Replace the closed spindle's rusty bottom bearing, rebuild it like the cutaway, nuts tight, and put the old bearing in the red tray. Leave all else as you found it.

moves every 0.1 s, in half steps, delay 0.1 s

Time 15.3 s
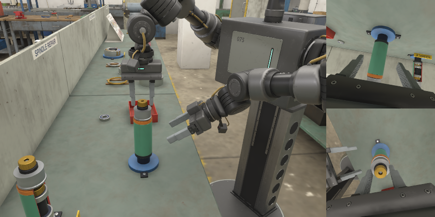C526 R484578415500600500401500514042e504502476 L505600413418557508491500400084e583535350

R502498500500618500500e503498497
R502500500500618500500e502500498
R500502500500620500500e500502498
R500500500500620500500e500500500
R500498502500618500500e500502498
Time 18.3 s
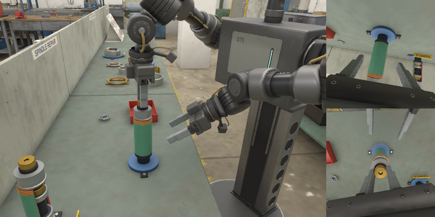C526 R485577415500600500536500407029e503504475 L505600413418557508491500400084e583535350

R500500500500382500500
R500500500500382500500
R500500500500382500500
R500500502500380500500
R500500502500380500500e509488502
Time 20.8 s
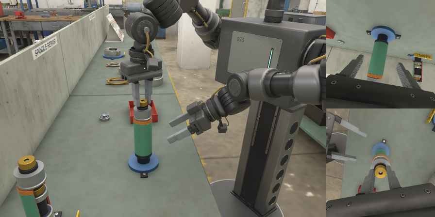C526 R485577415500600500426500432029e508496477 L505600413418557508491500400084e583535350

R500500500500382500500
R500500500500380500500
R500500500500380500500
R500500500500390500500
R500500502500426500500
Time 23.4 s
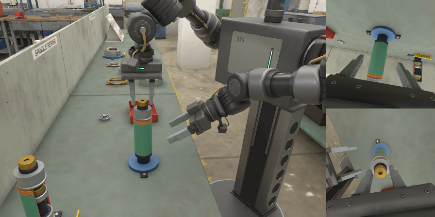C526 R485577415500600500401500514042e504502476 L505600413418557508491500400084e583535350

R502500500500618500500e502498500
R500500500500618500500e500498500
R500500502500618500500e498502500
R500500502500618500500e500500500
R500500500500620500500e502500500
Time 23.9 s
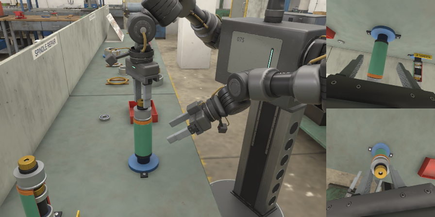C526 R485577415500600500460500591042e504502476 L505600413418557508491500400084e583535350

R500498500500620500500e502498498
R500498500500618500500e502500498
R500500500500618500500e500500500
R500500500500618500500e500502500
R500500500500620500500e502498500
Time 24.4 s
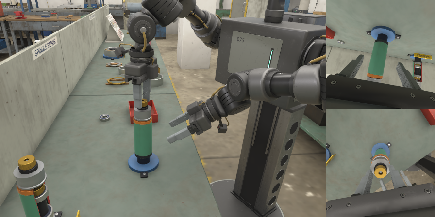C526 R485577415500600500557500582042e505501476 L506600413418557508491500400084e583535350

R500500502500620500500e500498500
R500500502500618500500e500500500
R500500500500618500500e500500502
R500500500500618498500e498502500
R500498500500618500500e498502502
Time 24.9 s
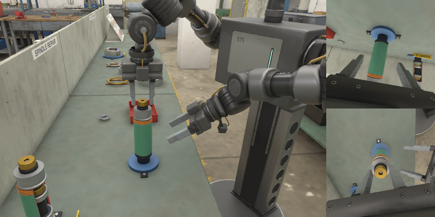C526 R485577415500600500600500494042e505501476 L506600413418557508491500400084e583535350

R500500500500618500500e498502502
R500500500500620500500
R500500500500618500500e496508499
R500500500500610500500
R500500502500574500500
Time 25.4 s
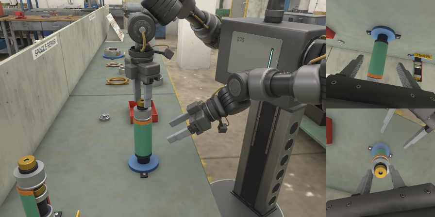C526 R485577415500600500555500417042e504503476 L506600413418557508491500400084e583535350

hold
hold
R502500500500500500460
R502500500500500500460
R500500500500500500460
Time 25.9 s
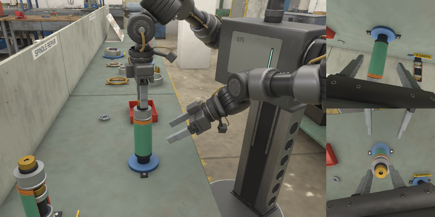C526 R485577415500600500525500403038e503504475 L505600413418557508491500400084e583535350

R500500500500498500469
R500500500500492500500
R500500500500454500500
R500500500500412500500
R500500500500386500500
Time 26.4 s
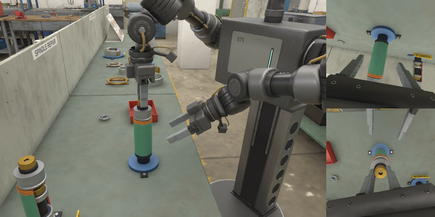C526 R485577415500600500536500407028e503504475 L506600413418557508491500400084e583535350

R500500500500382500500
R500500500500382500500e516472507
R500500500500382500500
R500500500500380500500
R500500500500384500500e504494501
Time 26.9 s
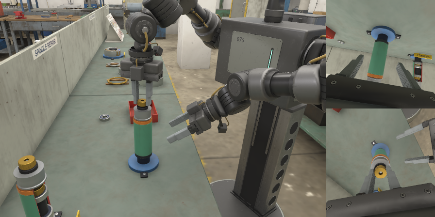C526 R485577415500600500600500490028e507497477 L506600413418557508491500400084e583535350

R500500500500382500500e500500500
R500500500500380500500e498502500
R500500500500380500500e500500500
R500500500500382500500e500502500
R500500500500382500500e500498502
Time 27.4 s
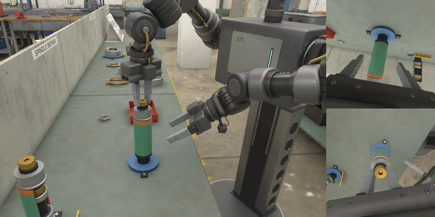C526 R485577415500600500568500573028e507497477 L505600413418557508491500400084e583535350

R500500500500382500500e500498502
R502500500500382500500e500500500
R502500500500382500500e500502500
R502500500500382500500e500502500
R500500502500380500500e498500502
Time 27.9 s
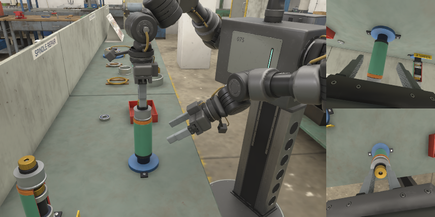C526 R485577415500600500474500596028e508496477 L505600413418557508491500400084e583535350

R500500502500380500500e498498502
R500500502500382500500e500498502
R500500502500382500500e500500500
R500500502500382500500e498502500
R500500502500382500500e500498500
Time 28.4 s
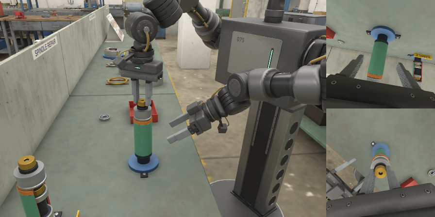C526 R485577415500600500404500528028e508496477 L506600413418557508491500400084e583535350

R500500502500380500500e500498500
R500500502500380500500e500500500
R500500502500382500500e498502500
R500500502500382500500
R500500502500382500500e502496502
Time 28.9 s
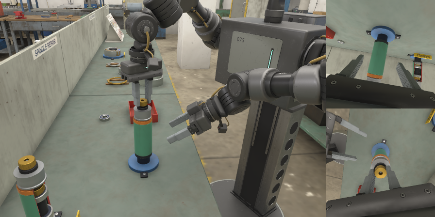C526 R485577415500600500426500432028e508496477 L506600413418557508491500400084e583535350

R500500500500382500500
R500500500500382500500
R500500500500388500500
R500500500500394500500
R500500500500424500500
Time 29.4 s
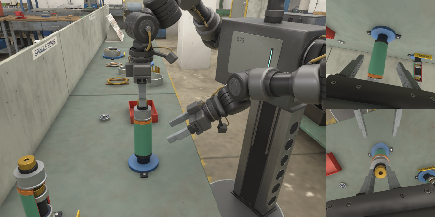C526 R485577415500600500518500402028e510493478 L506600413418557508491500400084e583535350

R500500500500464500500
hold
hold
R500500500500500500514
hold
hold
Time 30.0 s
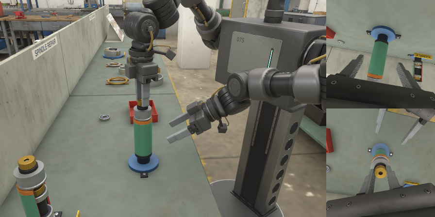C526 R485577415500600500550500413028e513491478 L505600413418557508491500400084e583535350

hold
R500500500500502500500
R500500502500532500500
R500500500500576500500
R500500500500608500500
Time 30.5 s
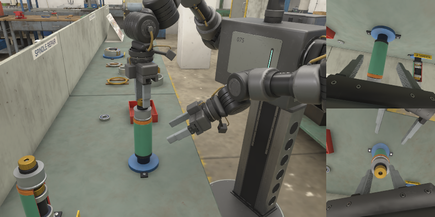C526 R485577415500600500544500410042e513491478 L506600413418557508491500400084e583535350

R498500500500618500500
R498500500500618500500e477526497
R500498500500620500500
R502500502500620500500
R500500502500618500500
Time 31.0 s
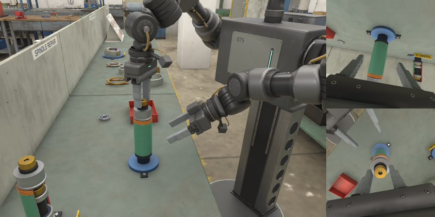C526 R485577415500600500450500413042e508497477 L505600413418557508491500400084e583535350

R500500500500618500500
R500500500500618500500
R500500500500618500500e497508495
R500500502500618500500e501498496
R500498502500618500500e502496500
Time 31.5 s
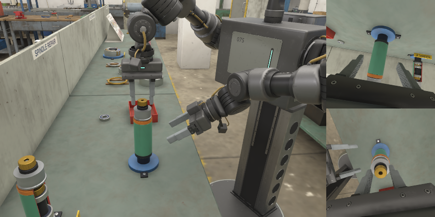C526 R485577415500600500400500497042e504502476 L505600413418557508491500400084e583535350

R502500500500618500500e500502498
R500500500500618500500e502502498
R500500500500618500500e502498500
R500500500500618500500e502498500
R500498500500620500500e500500500
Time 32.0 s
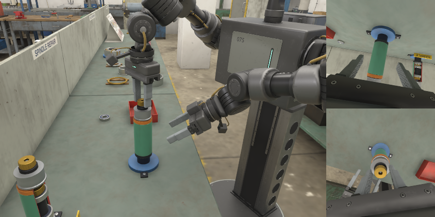C526 R485577415500600500445500584042e505501476 L505600413418557508491500400084e583535350

R500500500500620500500e500500500
R500500500500618500500e500500500
R500500500500620500500e500500500
R500500502500620500500e500500500
R500500502500618500500e500500500
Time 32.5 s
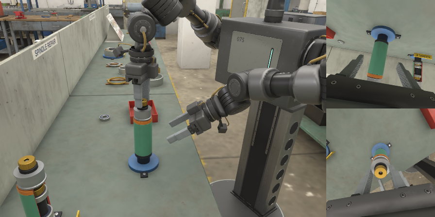C526 R485577415500600500543500590042e505501476 L505600413418557508491500400084e583535350

R500500500500618500500e500500500
R500500500500618500500e500502500
R500500500500618500500e500502500
R500500500500620500500e500500502
R500498500500620500500e500498502
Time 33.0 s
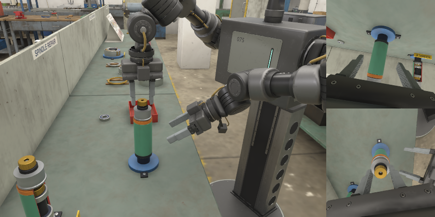C526 R485577415500600500599500510042e505501476 L506600413418557508491500400084e583535350

R500498502500618500500e498500500
R502500500500618500500e496508501
R500500500500618500500
R500500500500616500500e493514497
R500500502500586500500
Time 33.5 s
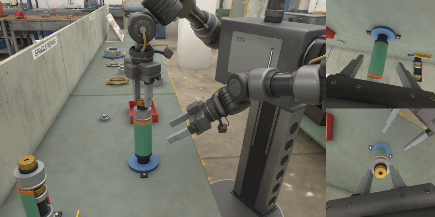C526 R485577415500600500560500420042e504503475 L506600413418557508491500400084e583535350

R500500502500542500500
hold
R500500500500500500460
R500500500500500500460
R500500500500500500460
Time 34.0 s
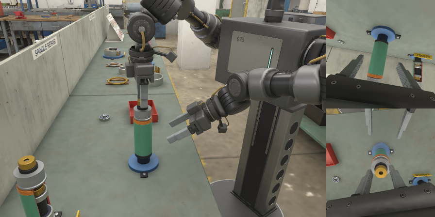C526 R485577415500600500526500403042e503504475 L506600413418557508491500400084e583535350

hold
R500500502500498500500
R500500500500466500500
R500500500500424500500
R500500500500392500500
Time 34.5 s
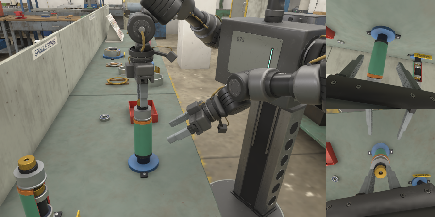C526 R485577415500600500539500408029e504503475 L506600413418557508491500400084e583535350

R500500500500382500500e514474509
R500500500500380500500
R500500500500382500500
R500500500500382500500
R500500500500382500500e507488503
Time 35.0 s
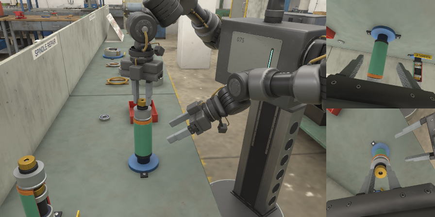C526 R485577415500600500599500484029e507497477 L506600413418557508491500400084e583535350

R500500500500382500500e500496502
R500500500500382500500e498502500
R500500500500382500500
R500500500500382500500e502498500
R500500500500380500500e498502500
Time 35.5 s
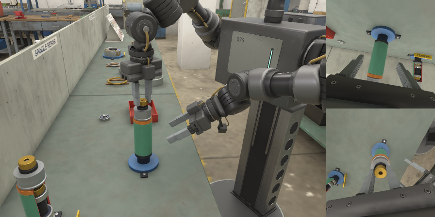C526 R485577415500600500573500569029e508496477 L505600413418557508491500400084e583535350

R500500500500382500500e496504499
R500500500500382500500e500500500
R500500500500382500500e502498500
R500500500500382500500e502498500
R500500500500380500500e500500500
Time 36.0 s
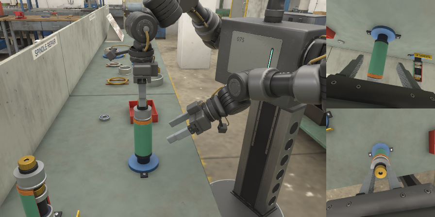C526 R485577415500600500470500595029e508496477 L506600413418557508491500400084e583535350

R500500500500380500500e500502500
R500500500500382500500e500500502
R500500500500382500500e500498502
R500500500500382500500e500500500
R500500500500380500500e498502500
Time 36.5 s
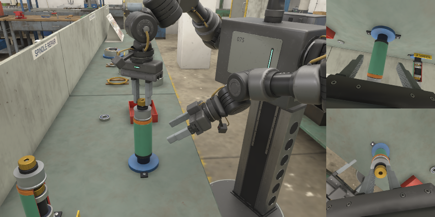C526 R485577415500600500403500524029e508496477 L506600413418557508491500400084e583535350

R500500500500380500500e498502502
R500500500500380500500e500498502
R500500500500382500500e502498502
R500500500500382500500e500498502
R500500500500382500500e500498502
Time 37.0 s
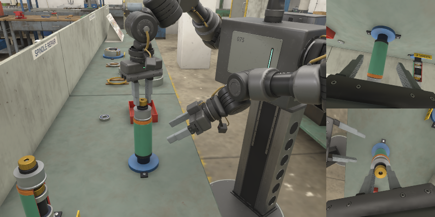C526 R485577415500600500430500429029e508496477 L506600413418557508491500400084e583535350

R500500500500382500500
R500500500500380500500
R500500502500380500500
R500500500500384500500
R500498500500414500500
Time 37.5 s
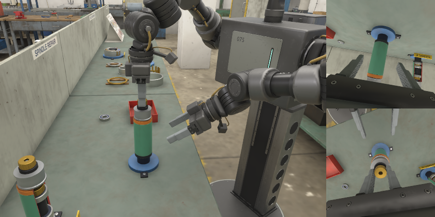C526 R485577415500600500524500403029e512492478 L506600413418557508491500400084e583535350

R500494500500460500500
hold
hold
R500498502500500500500
hold
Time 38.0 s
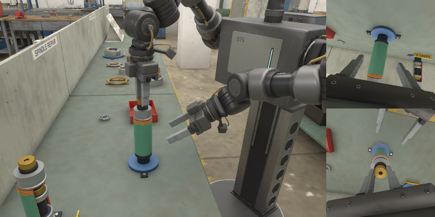C526 R485576415500600500550500413029e513490478 L505600413418557508491500400084e583535350

hold
R500500500
hold
R500490500500508500500
R500476502500518500500
R495468515500526500500
R491474535500532500500
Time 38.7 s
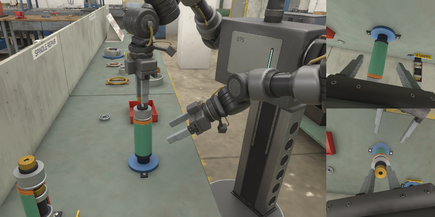C526 R485573415500600500543500410029e514490478 L505600413418557508491500400084e583535350

R484490557500536500500
R478510575500538498500
R475534580500540498500
R478552575500542500500
R482568566500542500500
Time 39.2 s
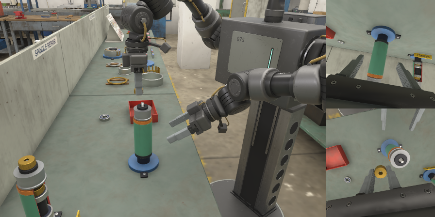C526 R480577433500600500508500400029e503485493 L505600413418557508491500400084e583535350

R484578557500540500500e426546544
R484584555502540500500e418564543
R484584557502540500500e420572543
R482584557500540500500e426576545
R484584555500540500500e434574546
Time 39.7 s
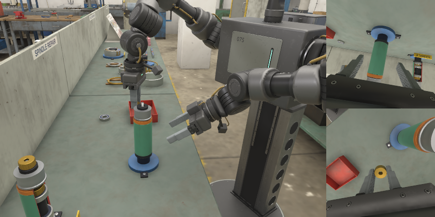C526 R476597447500600500474500404029e484500504 L505600413418557508491500400084e583535350

R487584550500542500500
R489584543500542500500
R492590537500542500500
R492592528500540500500e465580518
R494586518500536500500e471582509
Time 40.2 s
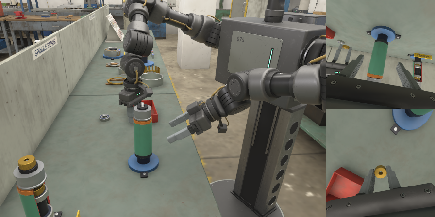C526 R473617457500600500444500417029e475514510 L506600413418557508491500400084e583535350

R496576509500532500500e481572498
R498556502500522502500
R502536502500510502521
R502516500
hold
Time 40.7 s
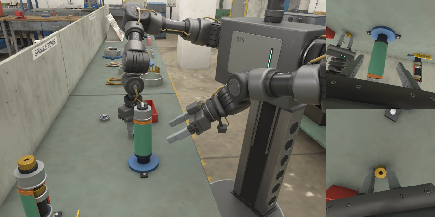C526 R472632459500600500429500430029e471529510 L505600413418557508491500400084e583535350

hold
hold
R500500500
hold
L490498502
L476498503
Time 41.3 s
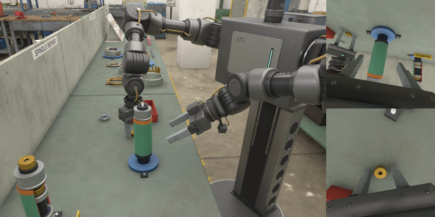C526 R472632459500600500429500430050e471529510 L505600413418557508491500400084e583535350

L450498507
L427498511500502500500
L412498512
L412498510e454504533
L430498506e462498529
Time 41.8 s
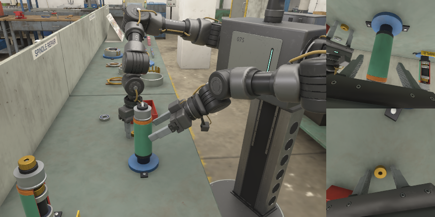C526 R472632459500600500429500430050e471529510 L490600415419557508490500400084e576536354

L452498505
L476498501
L490498500
hold
L500500500500500500460
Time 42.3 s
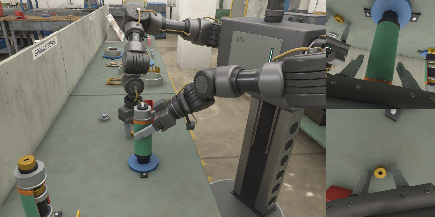C526 R472632459500600500429500430050e471529510 L481599416419557508490500400084e570536359

L502500500500500500460
L502500500500500500460
L500500500500500500460
L500500500500500500460
L500500502500500500490
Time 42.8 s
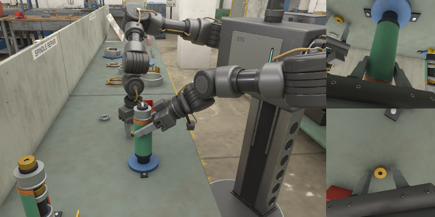C526 R472632459500600500429500430050e471529510 L481600416419557508490500400057e570536359

L500500502500500500490
L500500502500500500490
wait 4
R500484500 L500494502
R500464500500502500508 L502490502
R500438500498510500500 L502482502498500502500
R502422502500520500500 L502474502
R504412501500530500500 L502464502
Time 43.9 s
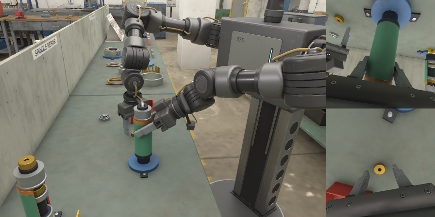C526 R472626458500600500427500431058e471525512 L481600416419557508490500400057e570536359

R504412501500536500500 L500452502500500502500
R505412503500540500500 L502434502
R505414503500542500500 L504408501e510434508
R504414501500540500500 L504388501e513422511
R504414501500540500500 L504380501e519418512
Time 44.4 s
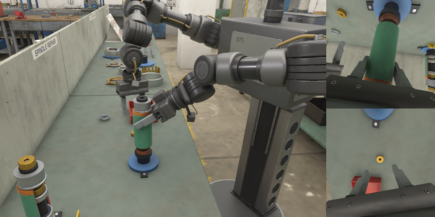C526 R472605458500600500410500457058e474513516 L481590416419559509490500401057e571528360

R504412501500540500500e524446507 L506376501e520420514
R506414501500540500500e532436505 L506374501e524422515
R505414503500540500500e536432504 L506374501e525426519
R505418503500540500500e540436503 L510392498e526436517
R502432500500534500500e533450503 L508416482e535452502
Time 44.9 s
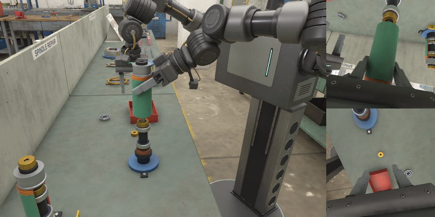C526 R472583458500600500400500491058e480499519 L481562416419558508490500401057e576509363

R500450498500532500500 L513438458500502500500e545472484
R502474500502556500500e512484497 L524486433500504500500e554510457
R502490500502588500500e506494499 L531530419e558544440
R502498500500610500500e500502500 L534574423500504502500e549570436
R500498500500616500500e500498500 L528590432500506502500e544578441
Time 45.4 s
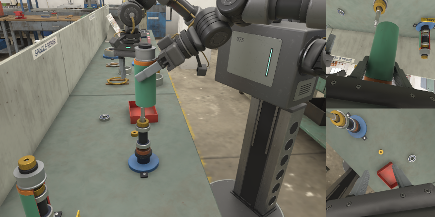C526 R473573458501600500411500545058e485491519 L486555402419558510488500401057e590510353

R500500502500616500500 L524596443500506500500e538578450
R501500504500616500500e500500498 L524596445500504500500e537578457
R503500503500618500500e500502500 L526594445500504500500e541578462
R502496502500616500500e502500498 L526594445500504500500e542576468
R504498501500614500500e502498498 L526592443500504500500e541574472
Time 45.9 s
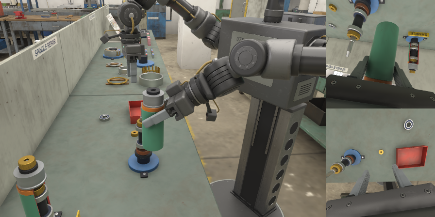C526 R472573458500600500480500598058e485491519 L490578389419558513484500401057e597526344

R502498502500616500500 L525594447500506500500e536568479
R503498503500616500500e503496497 L519590459e529564485
R501500504500616500500e504494499 L514584472500502502500e517558492
R500498502500614500500 L509560488e509538496
R503500503500616500500e498504498 L507540496
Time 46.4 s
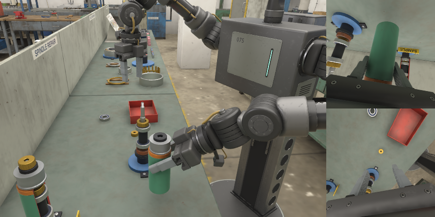C526 R472573458500600500571500570058e486491519 L495602377420558516480500402057e605544339

R503498503500616500500 L503512503
R501496504500616500500e502494498
R500500502500616500500
R502498500500610500500e503496497
R509500484500580500500e509494484
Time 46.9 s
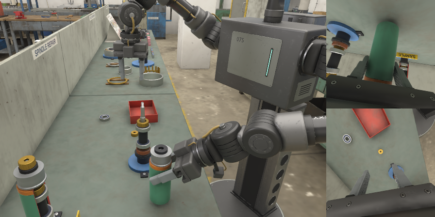C526 R472573458500600500598500478058e485491519 L495609376420558516480500402057e605547339

R513498466500548500500e515492468
R520498444500534500500e516504445
R524500427500536500500e519512430
R526500416500540500500e525516420
R528500414500542500500e530518417
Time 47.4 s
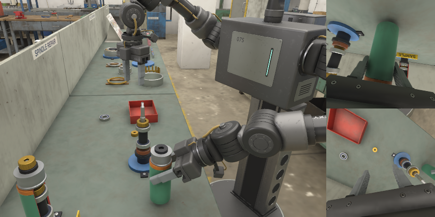C526 R475573448500600500575500434058e488492509 L495609376420558516480500402057e605547339

R526500418498542500500e532520417
R526500418498542500500e539520417
R526500418498542500500
R526498418500540500500
R523500431500534500500
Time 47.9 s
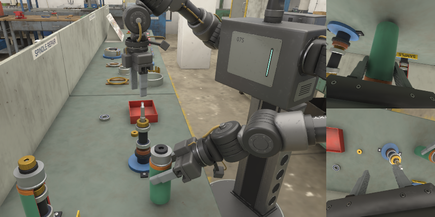C526 R482573424501600500543500410058e500498483 L495609376420558516480500402057e605547339

R518498451498524502500
R509498477498512502500
R503498495 L501492504
hold
hold
